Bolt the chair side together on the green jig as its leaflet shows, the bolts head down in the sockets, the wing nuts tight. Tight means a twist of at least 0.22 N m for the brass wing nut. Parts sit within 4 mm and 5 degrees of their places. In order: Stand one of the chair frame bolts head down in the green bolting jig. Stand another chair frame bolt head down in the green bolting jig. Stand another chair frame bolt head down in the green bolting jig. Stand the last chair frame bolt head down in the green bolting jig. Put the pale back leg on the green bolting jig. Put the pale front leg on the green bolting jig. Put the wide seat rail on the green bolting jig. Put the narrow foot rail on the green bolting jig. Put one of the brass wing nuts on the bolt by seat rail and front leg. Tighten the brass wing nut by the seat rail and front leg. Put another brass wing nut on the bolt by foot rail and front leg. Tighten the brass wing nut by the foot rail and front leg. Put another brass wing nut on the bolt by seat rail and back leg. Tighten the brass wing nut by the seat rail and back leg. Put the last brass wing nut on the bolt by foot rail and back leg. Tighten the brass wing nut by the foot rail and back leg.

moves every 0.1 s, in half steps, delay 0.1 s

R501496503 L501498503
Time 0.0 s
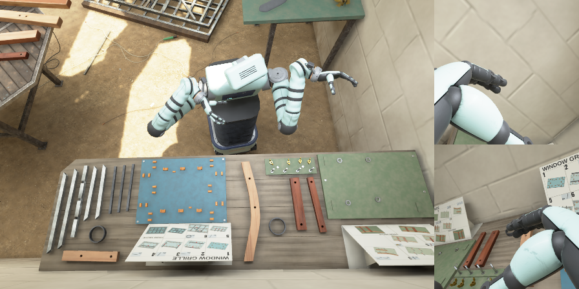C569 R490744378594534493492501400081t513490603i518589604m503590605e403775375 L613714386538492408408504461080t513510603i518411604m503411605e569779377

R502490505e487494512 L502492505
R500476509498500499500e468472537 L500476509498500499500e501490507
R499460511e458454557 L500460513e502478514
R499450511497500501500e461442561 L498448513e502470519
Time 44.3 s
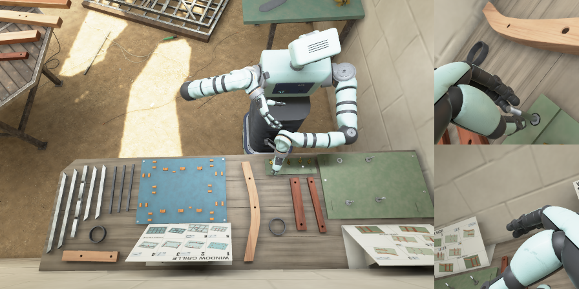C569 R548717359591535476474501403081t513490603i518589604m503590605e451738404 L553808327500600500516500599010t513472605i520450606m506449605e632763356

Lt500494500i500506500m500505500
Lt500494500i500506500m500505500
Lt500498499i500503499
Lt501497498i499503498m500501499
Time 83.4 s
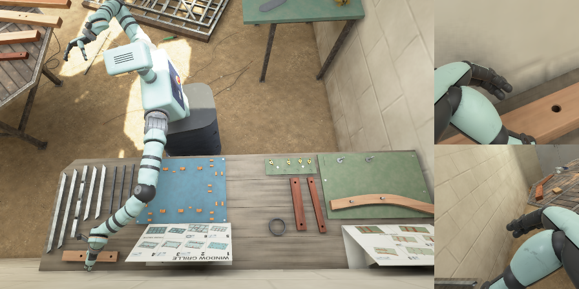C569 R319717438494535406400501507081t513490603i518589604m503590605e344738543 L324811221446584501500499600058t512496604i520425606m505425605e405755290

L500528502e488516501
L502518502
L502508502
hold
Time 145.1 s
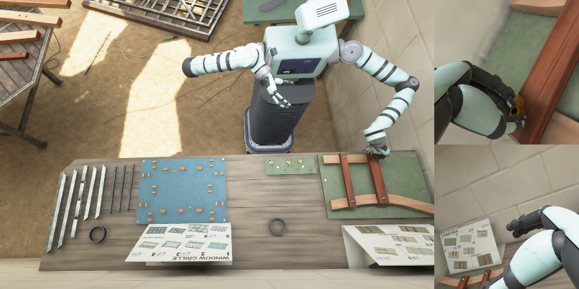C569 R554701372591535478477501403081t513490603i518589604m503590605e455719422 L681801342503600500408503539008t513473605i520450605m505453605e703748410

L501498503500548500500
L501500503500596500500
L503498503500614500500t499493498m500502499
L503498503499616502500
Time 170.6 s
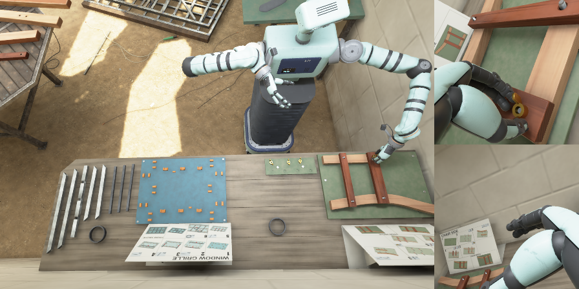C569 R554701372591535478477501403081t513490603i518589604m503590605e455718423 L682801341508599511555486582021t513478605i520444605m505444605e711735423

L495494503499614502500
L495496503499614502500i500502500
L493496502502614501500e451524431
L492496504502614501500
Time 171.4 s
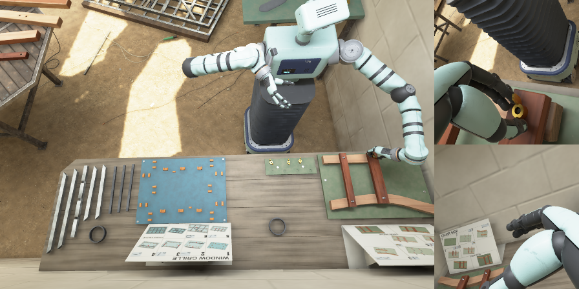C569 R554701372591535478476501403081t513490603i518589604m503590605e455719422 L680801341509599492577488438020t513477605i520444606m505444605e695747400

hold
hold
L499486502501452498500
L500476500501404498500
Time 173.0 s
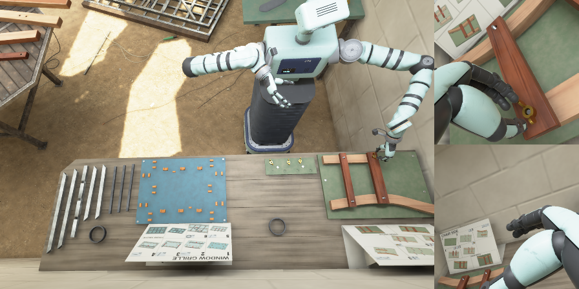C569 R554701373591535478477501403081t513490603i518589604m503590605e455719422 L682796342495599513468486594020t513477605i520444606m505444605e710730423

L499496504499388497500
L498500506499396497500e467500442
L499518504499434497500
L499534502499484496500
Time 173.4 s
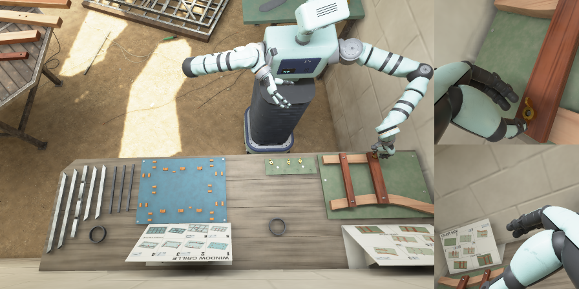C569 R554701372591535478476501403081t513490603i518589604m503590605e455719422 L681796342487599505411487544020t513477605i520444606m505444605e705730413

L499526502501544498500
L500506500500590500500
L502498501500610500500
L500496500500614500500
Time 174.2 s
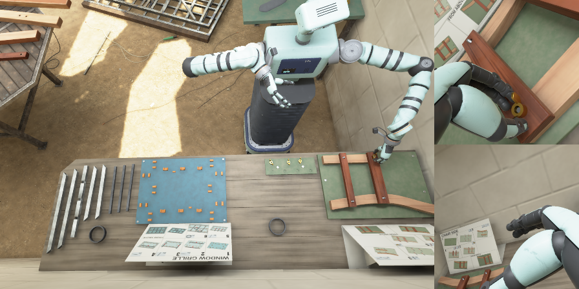C569 R554701372591535478477501403081t513490603i518589604m503590605e455719422 L682801341502599514516486598020t514477605i520443605m505444605e711732423

L496494499499610502500t498500500
L496494501499612502500
L496494501499614502500
L493496502499614502500i501502500e462532437
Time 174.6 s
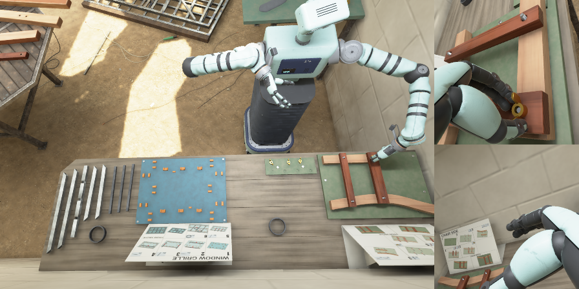C569 R554701372591535478476501403081t513490603i518589604m503590605e455719422 L682801341511599507584487553021t513478604i519444605m505444605e709738419

L492496504500612500500t499499500
L494494504500612500500i501502500
L496494505501614498500
L496496505501608498500i500502500
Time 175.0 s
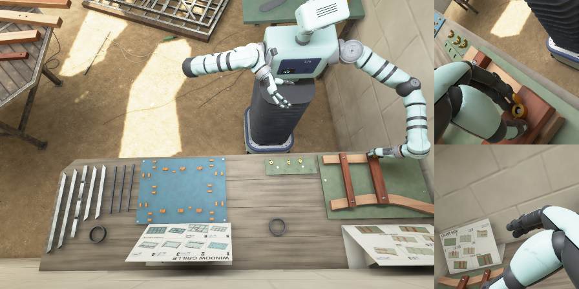C569 R554701372591535478476501403081t513490603i518589604m503590605e455719422 L680801341511599496595488471021t512478605i520444605m505444605e701744406

L498496506501570498500t499498499
hold
L501494503501504498500
L501496503
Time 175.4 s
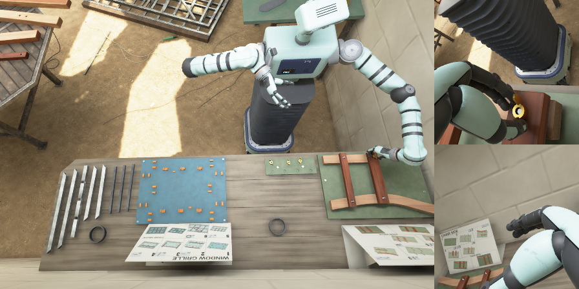C569 R554701372591534478477501403081t513490603i518589604m503590605e455719422 L680801341509599491575488435020t512477604i520445606m505444605e694746399

hold
L499496502502494501500t500501500m500502500
L500486500504456506500t501495499i499504499m500502499
L502476501507412511500t502488497i499507498m500505498
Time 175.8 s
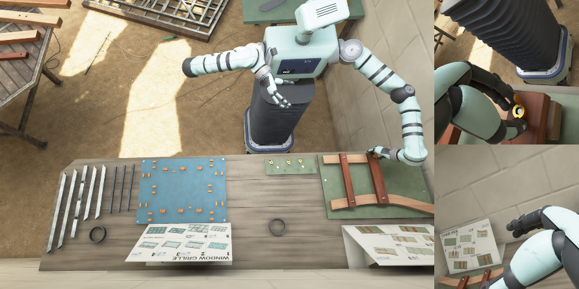C569 R554701372591535478477501403081t513490603i518589604m503590605e455719423 L680801341509599493579489439019t512477604i520446605m505445605e693746398

L504472501503392509500t502482495i499509497m499507497e554480554
L506474502500388506500t501487496i499506498e561470571
L506482502499388504500t499508503i501495502m500497502
L504490501499386504500
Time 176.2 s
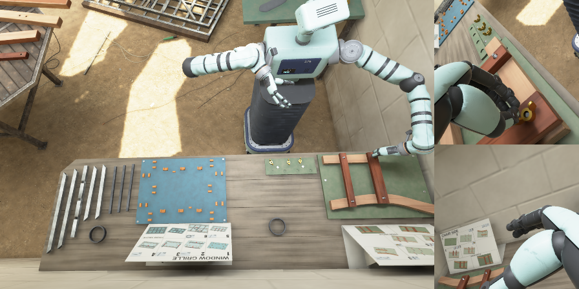C569 R554701373591535478477501403081t513490603i518589604m503590605e455719423 L681796341506600502599494515000t514462600i519453603m505452602e704741410

L503494503497386503500
L503496505496388501500i500497500
L501496504495404503500
L497494503495446503500
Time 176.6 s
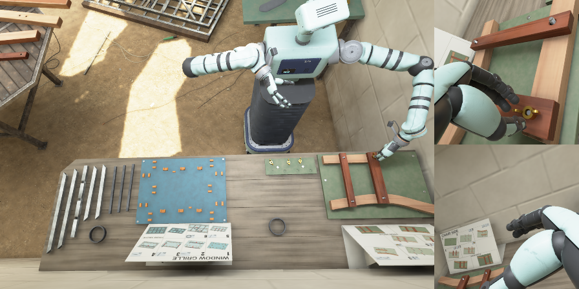C569 R554701372591535478477501403081t513490603i518589604m503590605e455719422 L682796341503600504554495584016t513475605i520446605m505446605e712733425

hold
hold
hold
L501498504500460500500
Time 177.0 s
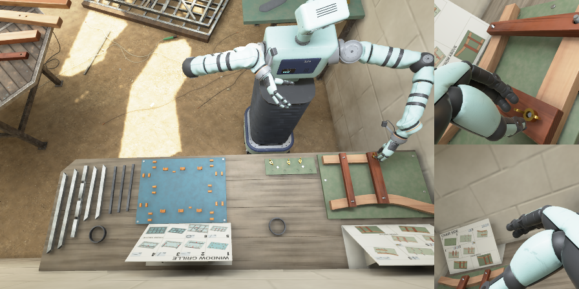C569 R554701372591535478477501403081t513490603i518589604m503590605e455719422 L682796341502600503541497591016t513475605i520446605m505446605e712730428

L500498506498420499500
L498496506496408501500
L499496504496404501500
L497496501496396499500
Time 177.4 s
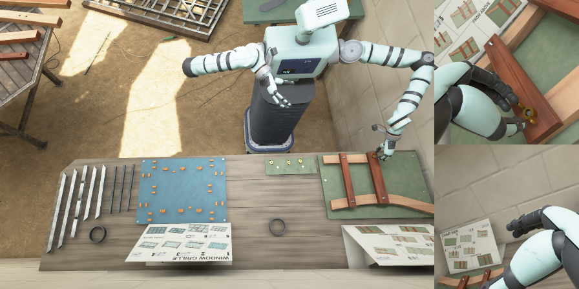C569 R554701373591535478477501403081t513490603i518589604m503590605e455719422 L682796342499600503485497599017t513475605i520446605m505446605e712729428

L497496501497390497500
L497496503499388496500
L494500504499394496500
L495514503499436496500
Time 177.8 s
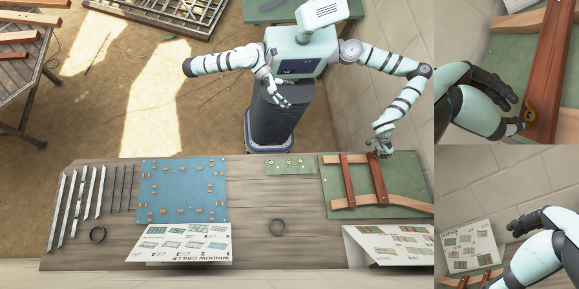C569 R554701372591535478476501403081t513490603i518589604m503590605e455719422 L682796342498600500417498556017t513475605i520446605m505446605e707733416

L497528501499486496500
L501524504501542498500e513506519
L503506503502586501500
L504498501500604500500
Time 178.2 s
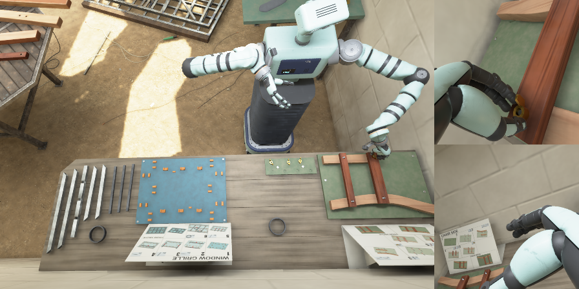C569 R554701372591534478477501403081t513490603i518589604m503590605e455719422 L681801342500600501420500560017t513475605i520446605m505446605e705735412

L504496501500608500500
L500496500499606502500
L501496498499602502500
L501496498499594502500t498499499i500502500
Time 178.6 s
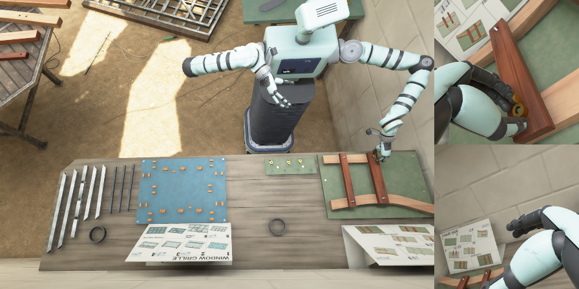C569 R554701373591535478477501403081t513490603i518589604m503590605e455719422 L681801342501600501487499599018t514476605i520444605m505446605e711732425

L500496500499586502500
L501496498497584501500i501503500
L499496497499592502500t497500499
L499496497499604502500i500504499
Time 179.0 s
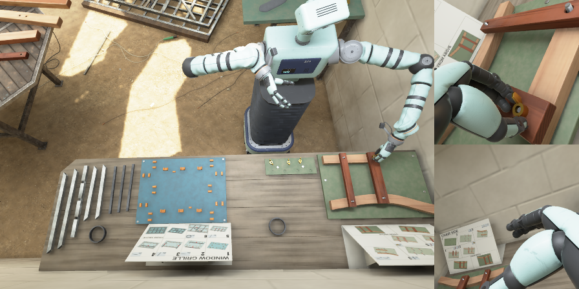C569 R554701372591534478477501403081t513490603i518589604m503590605e455719422 L682801341501600501551498586018t515476604i520444606m505446605e712732427

L496496499499610504500t496499500
L496496501499608504500t494498500i500505499
L494496500499608502500t492497500
L493496502499604497500t491497499i501506499e434550413
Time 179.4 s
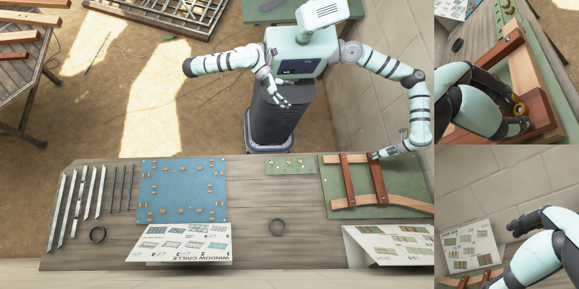C569 R554701372591535478476501403081t513490603i518589604m503590605e455719422 L681801340499600500598501522019t518477605i519444606m505446605e707743416

L495496503499584497500t490497499
L497498503501560498500t488496498i501506498
L499496504501534496500t486495498
Li502506498
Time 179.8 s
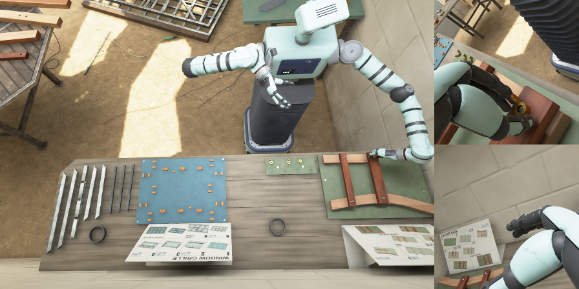C569 R554701372591534478476501403081t513490603i518589604m503590605e455719422 L680801340499600500595501467021t522479605i518445606m505446605e696750402

Lt484493498
Lt483492498i502507498
L502496507t491493498i502507498
Lt503500500
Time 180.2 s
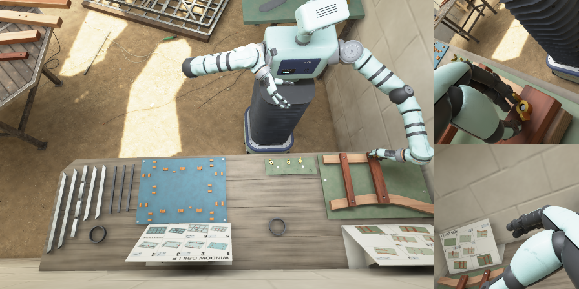C569 R554701372591534478476501403081t513490603i518589604m503590605e455719423 L680801339500600500594500465015t506473603i520446605m505446605e695750400

L504496506500498500500t507503501
L505494504500488500500e503510505
L505488504500478500500t504502501
L503474503500476500500
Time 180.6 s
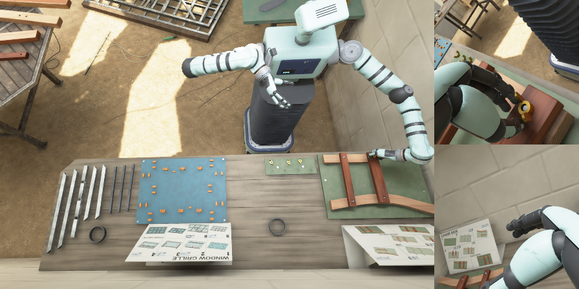C569 R554701372591534478477501403081t513490603i518589604m503590605e455719423 L680801339499600500596500471015t511475604i521448605m505446605e695750401

L504466506501472498500
L507474511501448498500t501500500i500501500
L508486515500422500500i499497501
L505494510499416502500i499495502
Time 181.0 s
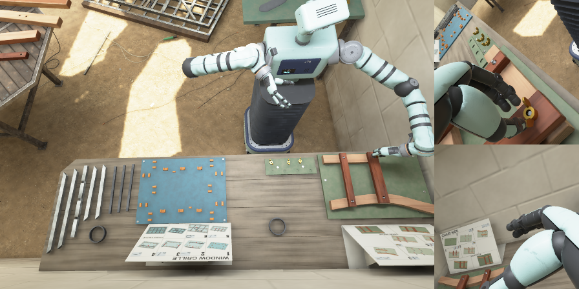C569 R554701372591534478477501403081t513490603i518589604m503590605e455719422 L681796341501600500600499503014t512476604i521451604m505446605e702748408

L503502505499428502500
L501518503499458502500
L500530500499494502500
L499522497499534502500
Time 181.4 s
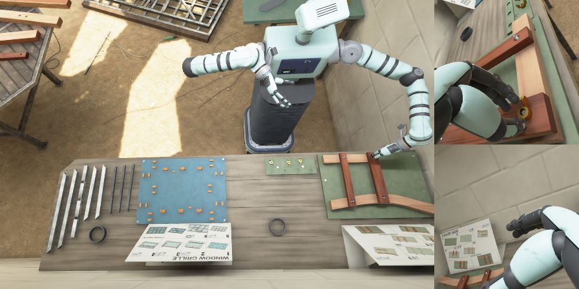C569 R554701373591535478477501403081t513490603i518589604m503590605e455719422 L682799341500600500590500543017t513476604i520446606m505446605e709746421

L498508499500566500500
L497498501498580499500
L497498503498580499500i500502499
L496498505501568498500i500503499
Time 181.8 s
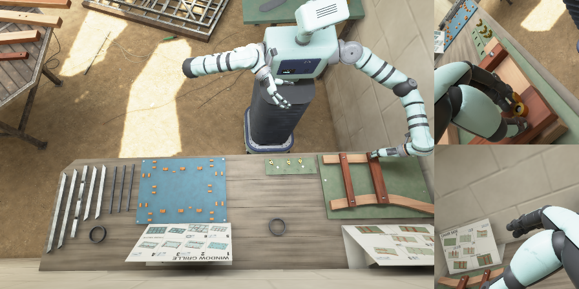C569 R554701372591535478476501403081t513490603i518589604m503590605e455719422 L681801340499600499600501495019t515477605i520443606m505446605e703751410

L498498506501554496500t495498500i501504499
L501498509501532498500t492497500i501504499
hold
Lt491493498i502505498
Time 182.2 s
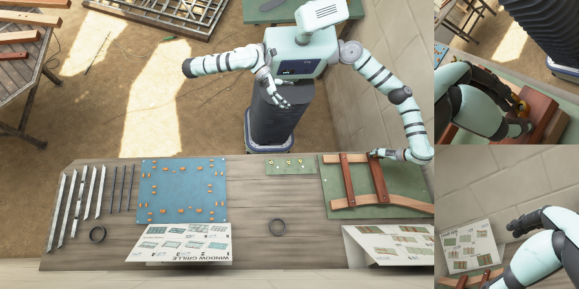C569 R554701372591534478476501403081t513490603i518589604m503590605e455719422 L680801340499600500593501464021t515479605i518444606m505446605e695752401

L504496508i502505499
Lt499498499i502505499
Lt502500500i501501500
L504496506501494498500t504495499i500503499m500503499
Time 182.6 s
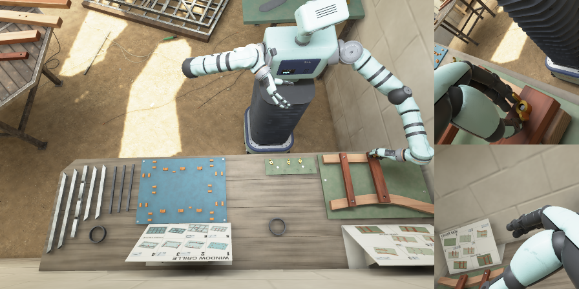C569 R554701372591534478476501403081t513490603i518589604m503590605e455719423 L680801340499600500593501463016t509474604i520444605m505446605e695752401

L505496504501488498500t504487496i500506498m500506497
L504494501501486498500t504480493i499510497m500510496
L502490501500484500500t502486495m500507497
L499476502500484500500
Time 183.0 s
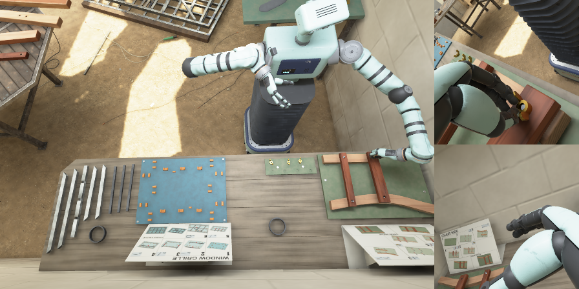C569 R554701373591534478477501403081t513490603i518589604m503590605e455719422 L681801340500600500596500471000t514460600i519449604m505453602e695752402

L501468504500474500500t499515505i501497502m500494503
L503478509500446500500
L506492515500422500500
L507498511500412500500t499506502
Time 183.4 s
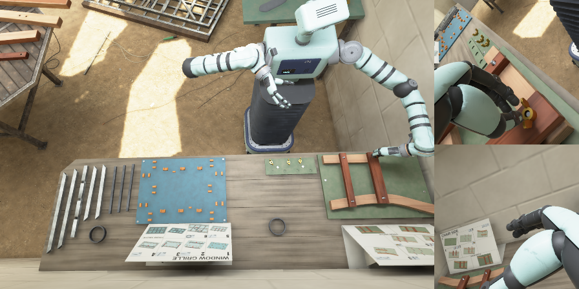C569 R554701372591534478477501403081t513490603i518589604m503590605e455719422 L681797341500600500600500502009t513470603i519448605m505449605e702750408

L504500506499418502500e540476564
L499500502499450502500
hold
hold
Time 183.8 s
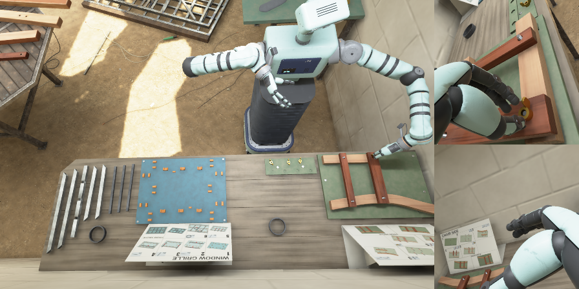C569 R554701373591535478477500403081t513490603i518589604m503590605e455719422 L682797342500600501588499547013t512474605i520448606m505448605e710746421

hold
L498500499497488501500
L495504496497478501500
L494512498498484499500
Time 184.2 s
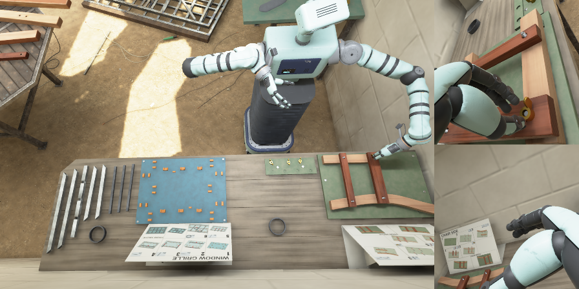C569 R554701372591535478477501403081t513490603i518589604m503590605e455719422 L682798341500600500585500553013t512474605i520448606m505448605e710746422

L497516501500500500500
L498512499500530500500
L499504497500560500500
L496500499500572500500
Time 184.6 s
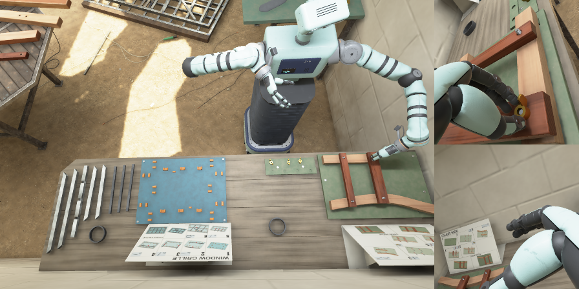C569 R554701373591535478476501403081t513490603i518589604m503590605e455719422 L681801340500600500591500542013t513474605i520447606m505448605e709748421

L496498501500572500500
L494496500501566498500t498499499
L496496501499556497500
L496496501500534500500t494497499i501501499
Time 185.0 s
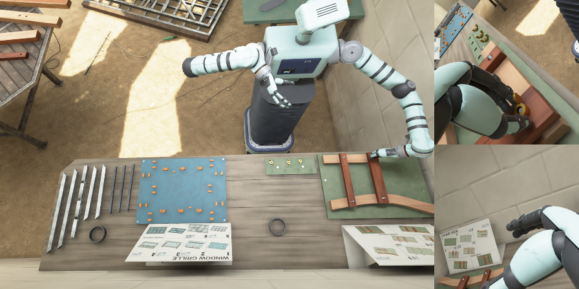C569 R554701372591535478476501403081t513490603i518589604m503590605e455719422 L681801340499600500600501492016t518476605i519446606m505448605e701752408

Lt492497499i501502499
Lt490496499
Lt489495498
L499496504499504497500t487495498i501503499
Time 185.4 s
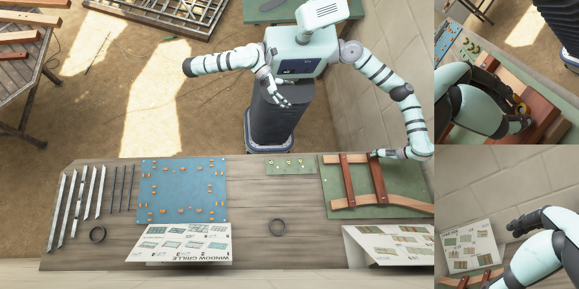C569 R554701373591535478477501403081t513490603i518589604m503590605e455719422 L680801340499600500598501483016t520476605i519446605m505448605e698752405

L497496503499522497500t486494498
L495496503500536500500t485494498
L495496503500528500500t484493498
Lt483493497
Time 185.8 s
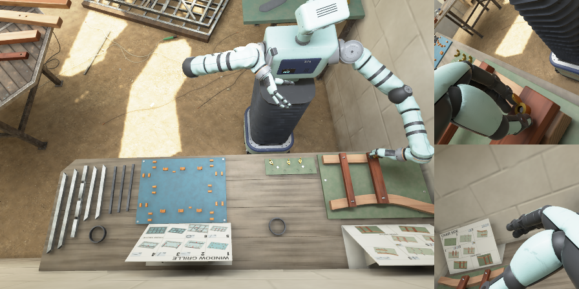C569 R554701372591535478476501403081t513490603i518589604m503590605e455719422 L680801340499600500595500468016t520476605i519446605m505448605e695752402

Lt481492497i502504500
Lt480491496
Lt479491496i502505499
Lt478490495
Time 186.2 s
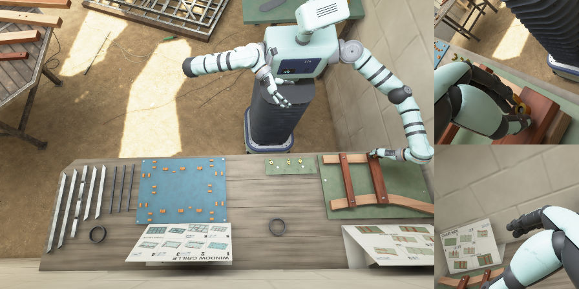C569 R554701373591535478477501403081t513490603i518589604m503590605e455719422 L680801340500600499594500466016t519476605i519447606m505448605e695752401

Lt477489495i503505499
hold
Lt477488494
Li502505498
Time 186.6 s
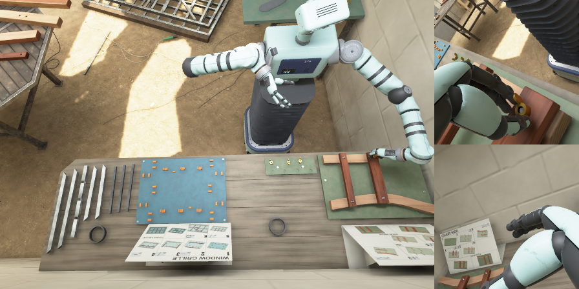C569 R554701372591535478477501403081t513490603i518589604m503590605e455719422 L680801340500600499594500467016t518476605i520447606m505448605e695752401

hold
L497498503501524498500t477487493
L494496504499548496500i501506498
L494496504499542497500t475487492
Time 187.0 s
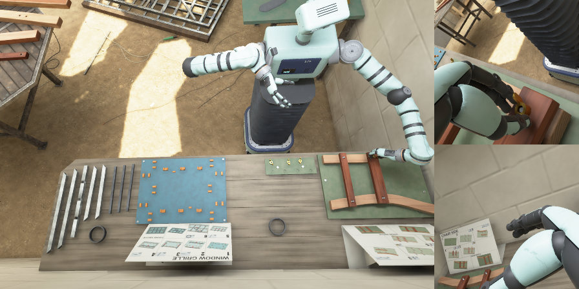C569 R554701372591535478476501403081t513490603i518589604m503590605e455719422 L680801340500600499590499457016t518476605i520446606m505448605e694752400

L497496503501522498500t475486492i501507498
hold
Lt480487493i501508498
hold
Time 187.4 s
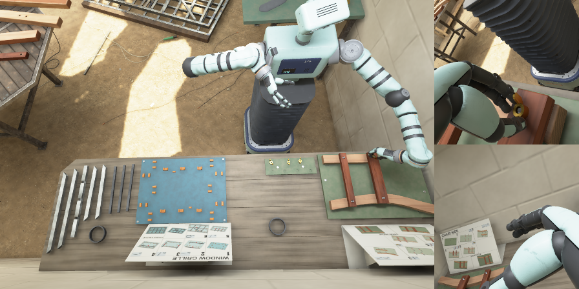C569 R554701373591535478477500403081t513490603i518589604m503590605e455719422 L680801340501600499584499446015t512475604i521446605m505448605e690751397

L494496500t483487493i500508498
Lt483487494
L493496502498522499500t484487494
L492496504497544497500t485487494i499509498
L493496502497538497500
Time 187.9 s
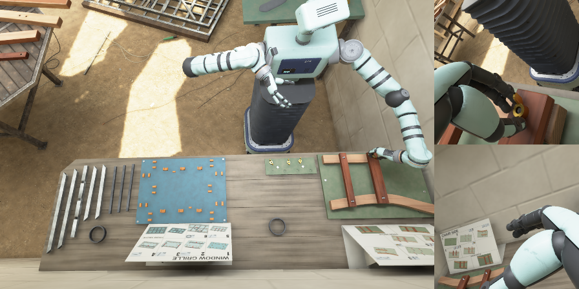C569 R554701373591535478477501403081t513490603i518589604m503590605e455719422 L680801340501600499581498441015t513475605i521446605m505448605e690751396

Lt484486494
L495496503500508500500t482486493
hold
Lt481485494i500510497
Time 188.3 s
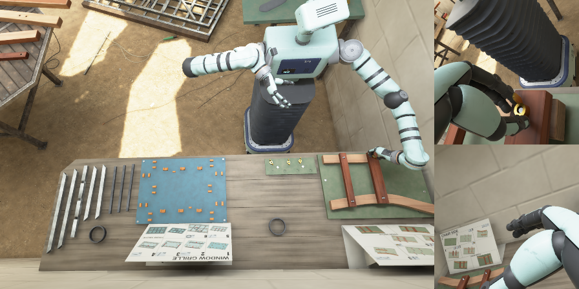C569 R554701372591535478477501403081t513490603i518589604m503590605e455719422 L680801340502600498571497430016t517476605i520447606m505448605e688751394

L497496503500502500500t482487494i500508497m500498500
L497496501502474501500t482492495i500503497m500493500
L499496502503440503500t482493495i500502497m500494500
L493476502501448504500t483494495i500501498
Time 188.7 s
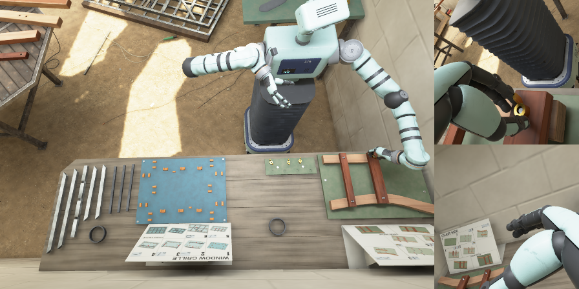C569 R554701372591535478477501403081t513490603i518589604m503590605e455719422 L680801340502600499577498437017t515476605i520447605m505446605e689751395

L482452502497478501500i500499499
L444454504485492489500t489494496i500498500
L404474510471490473500t503502501i500496501e538492538
L387488515461488466500t511508504i500495502
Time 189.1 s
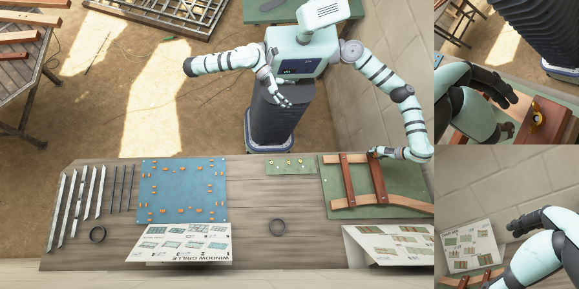C569 R554701372591535478477501403081t513490603i518589604m503590605e455719423 L675795340505600495591493458014t499471600i520447603m505442605e696749402

L383498516456486466500t512508504
L384504506475490487500t509506502
L387514496503498516500
L391524485525506534500
